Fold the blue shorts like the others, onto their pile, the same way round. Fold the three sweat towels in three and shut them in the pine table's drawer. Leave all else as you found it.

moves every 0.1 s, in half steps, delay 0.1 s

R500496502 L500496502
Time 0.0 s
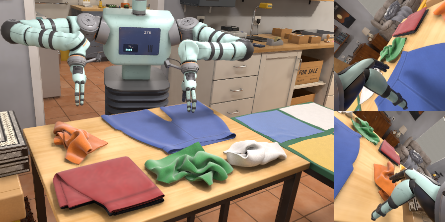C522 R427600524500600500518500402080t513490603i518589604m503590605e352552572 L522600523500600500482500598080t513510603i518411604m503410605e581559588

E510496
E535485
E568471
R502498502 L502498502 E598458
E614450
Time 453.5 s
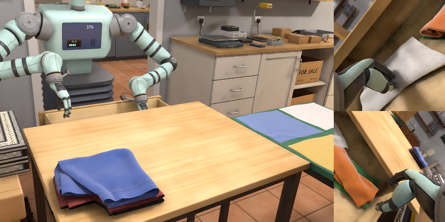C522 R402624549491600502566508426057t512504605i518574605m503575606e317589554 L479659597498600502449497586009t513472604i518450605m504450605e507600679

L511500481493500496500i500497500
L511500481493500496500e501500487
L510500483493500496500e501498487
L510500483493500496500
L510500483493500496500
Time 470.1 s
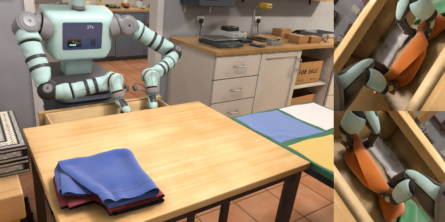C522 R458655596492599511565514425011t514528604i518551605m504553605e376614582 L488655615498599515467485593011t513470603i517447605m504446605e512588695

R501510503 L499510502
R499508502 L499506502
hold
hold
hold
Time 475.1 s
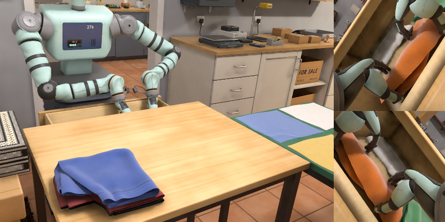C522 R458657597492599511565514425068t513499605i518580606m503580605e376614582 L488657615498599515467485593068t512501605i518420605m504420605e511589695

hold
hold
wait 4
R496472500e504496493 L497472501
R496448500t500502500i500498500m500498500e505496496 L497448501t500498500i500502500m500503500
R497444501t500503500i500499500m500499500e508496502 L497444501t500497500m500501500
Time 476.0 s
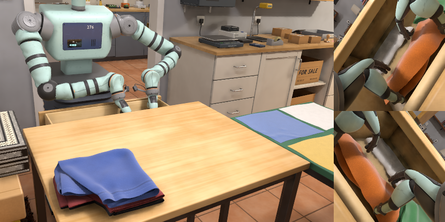C522 R458653596492599511565514425070t513498605i518581606m503581605e377614582 L488653615498599515467485593070t512502605i518420605m504419605e512588695

R500450500t500508501i500496501m500497500e509498505 L498448499t501492501i499505501m500503500
R500458500t500503500i500497500m500495500e509498505 L498458499t500497500i500504500m500504500
R500466500t500503500m500495500e510498503 L499466497t500497500i500504500m500505500
R499476497t500502499m500495500 L501476498m500505500
R499484497t500503499i500497499m500495500 L498484499t500498500i500504500m500505500
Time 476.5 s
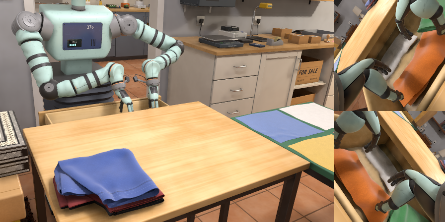C522 R458642596492599511565514425059t513504605i518576606m503575605e378613583 L489642614499599515467485593059t513496605i518425606m504425605e515581695

R498488499t500503500m500495500 L498488499t500497500i500504500m500505500
R498492499t500503500i500496500 L499492497i500504500
Rt500504500m500499500 Lt500497500
Rt500509500i500495501m500498500 Lt500500499i500500499
Rt500502500i500498500m500499500 Lt500497500i500503500m500502500
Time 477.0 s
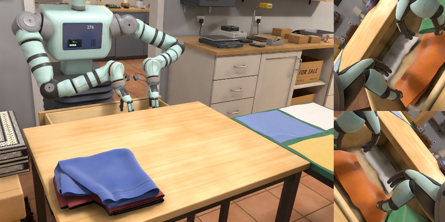C522 R459641596492599511565514425049t513509604i518572605m503570605e379613583 L489641614498599515467485593050t513493605i518430606m504430605e516580694

Rt500499500m500499500 Lt500499500i499500500m499500500
Rt500498500i500498500m500499500 Lt500498500i500501500m500501500
R497498501 L496498502t500497500i500502500m500501500
R496498502503500499500t500502500m500497500 L493498503502500501500t500493500i500505500m500503500
R495500501504500500500m500499500 L492498502502500504500t500496500i500503500m500504500
R495500501503498502500t500507499i500496499m500498499 L492500502t500497500i500502500m500502500
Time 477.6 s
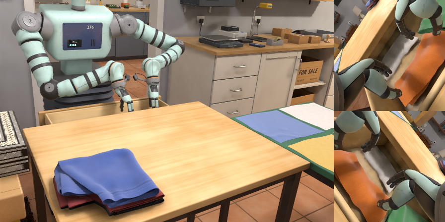C522 R459641596492599512565514426045t513511604i518568606m503568605e379613583 L488641614498599516468484593044t513489605i517433605m504432605e516580694

R493502503503498502500t500504500i500495500m500495500 L492502502503500502500t500492499i500506499m500504499
R495502504504500500500t500504500i500495500 L491502504503500502500t500496500i500505500m500505500
R495504504504500500500t500503500i500495500m500496500 L491504504502500504500t500496500i500504500
R492506505503498502500t500503500i500495500m500495500 L491506504502500504500t500497500i500504500m500504500
R492508505503498502500t500503500i500495500m500495500 L492506505503500502500t500496500i500504500m500505500
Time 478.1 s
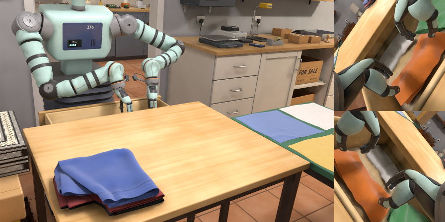C522 R458642596490598516566518427033t513516604i518562605m504563605e378614583 L487642615495598518468481593031t513482604i517439605m504438605e516581693

R495508504504498500500t500503500i500495500m500495500 L492506505503500502500t500496500i500504500m500505500
R495508504504498500500t500504500i500495500m500495500 L492508505502500504500t500496500i500504500m500505500
R494508506503498502500t500506500i500495500m500495500 L494510506502498504500t500496500i500504500m500505500
R494508506503500502500t499504500i500495500m500495500 L494510506503498502500t500496500i500504500m500505500
R494510506504500500500t499504500i500495500m500495500 L494510506503500502500t500496500i500504500m500505500
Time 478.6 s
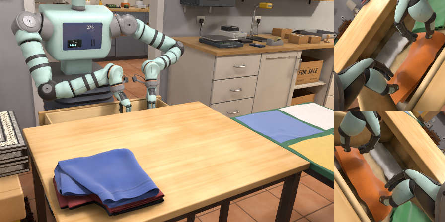C522 R456645598488597519567522429020t513522604i518554605m504555605e377614583 L485645616492597521468477592019t513477605i517445605m504445605e515583693

R494514506504500500500t500503500m500496500 L493514508t500496500i500504500
R493520508t500504500i500497500m500496500 L491518507502500501500i500501500m500501500
R493522508502500501500t500504500 L494520506502500501500t500492498i500504499m500502499
R495520504t500504500 L497520505t499498500i500501500m499500500
R499518497498500499500t500503499i500497499m500499499 L498518499498500499500t500495498i500503499m500502499
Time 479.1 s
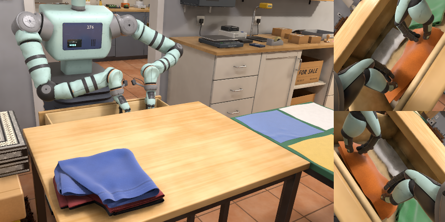C522 R455651600487597522566525429009t513527604i518549606m504549605e375615583 L484651618490597523469475592008t513471604i517450605m504450605e514585694

R503516490495500497500t501507498i500494498m500497499 L502516492495500497500t500501501i500500501m500501501
R505514487493500496500t500501500i500499500m499500500 L507514488493500496500t500498500i500501500m500501500
R506512485491500495500t500503499i500498499m500499500 L506512485493500496500t501493498i500505498m500502499
R506510485493500496500t500505499i500497499m500499500 L506510485493500496500t501487495i500509497m500505498
R505508487493500496500t500506498m500498499e504490486 L506508485493500496500t501492497i500505498m500503499
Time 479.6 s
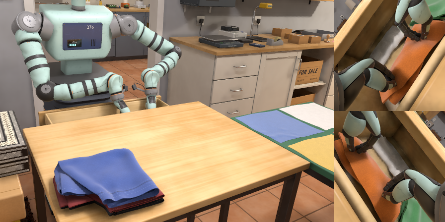C522 R457656597489598517567520428002t513532603i518545605m503547605e375615582 L485656615492598519468479592001t513467604i517453604m503452605e512589694

R506504490t500504499 L506506490495500497500t500496499i500502499m500501500
R504502493498500496500t500501500i500499500m500499500 L501502494497500498500t500499500i500501500m500499501
R500500496t500499500i499500500m500500501 L500500496t501500500
Rt500498501m500501501 L498498499498500499500t500501501i500500501
Lt500502501m500499501
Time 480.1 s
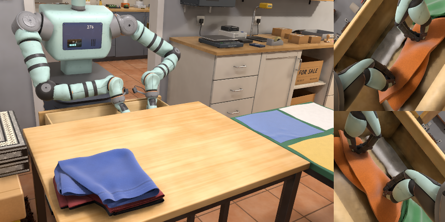C522 R459658594492599514567515428000t513534603i518544604m503545604e375613580 L487658612494599515468484593000t513463603i518455604m503455604e511591693

Rt500498501i500501501 Lt500502501i500499500
R497494501 L500494500i500499500
R496476500 L499480502
R494460499 L497462501t500502501
R488458493498496499500t500499500i501501500m500501500 L498454499t500502501i500499501m500498501e517474494
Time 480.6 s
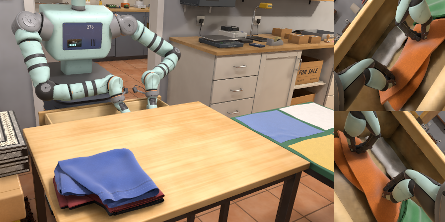C522 R458656594492599514567516428001t513532604i517545605m503546605e375614580 L487656612494599515468484593000t513465604i518454605m503454605e511590694

R478464487496492500500t500498500i501503500m500503500 L500456500t500504501i500497501m500497501e516472493
R461474475494488499500t500495500i500506500m500505500 L498466499t500506500i500495500m500495500
R447482464494486499500t500497500i500505500m500503500 L499474497t500503500i500498500m500498500
R437490458495486497500t500495500i500506500m500505500e434490451 L498480496t500506500i500495500m500495500
R434492454495484497500 L500480496t500503500i500498500m500498500
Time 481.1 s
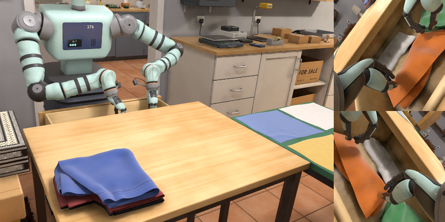C522 R450648588492599509573512433008t512529604i518550605m503550605e367613574 L487647612494599515468484593008t513471604i518450605m503450605e514584693

R437494453496484500500t500496500i500504500m500505500 L502482497t500505500i500495500m500495500
R439496457496484500500i500503500 L501484498t500502500i500498500m500498500
R440498460497484498500t500497500i500503500m500503500 L501484498t500504500i500496500m500496500
R440500460499486497500t500497500i500503500m500503500 L503482499t500502500i500498500m500498500
R440502460499486497500e429462467 L503482499t500503500i500497500m500497500
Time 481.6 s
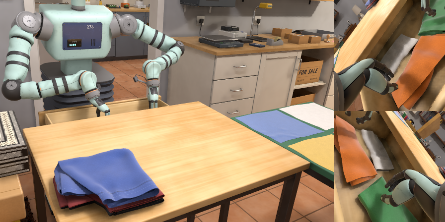C522 R434647576494600504583507445019t512524604i518555605m503555605e346608562 L488643611494599515468484593017t512476605i518446605m503445605e516582692

R444504462498484496500t500497500i500502500 L500486500
R447506464499486497500 L502488501t500503500i500498500m500498500
R452506467498488499500i500501500m500501500 L503488499i500498500m500498500
R463504476498490499500i500501500 L502490501
R472502484499492497500
